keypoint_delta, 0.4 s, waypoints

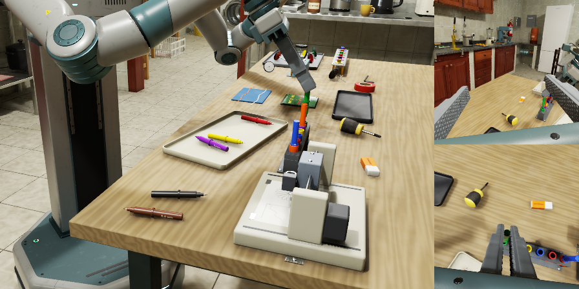R 193 215 853, 56 82 -10, -17 0 -99, 10. L 290 51 1196, 25 7 -97, -95 -19 -26, 128. Camera 348, 1 38 92, 100 -3 0

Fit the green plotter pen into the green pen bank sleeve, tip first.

R500518499499500492502500511 L500500500500500500500500500
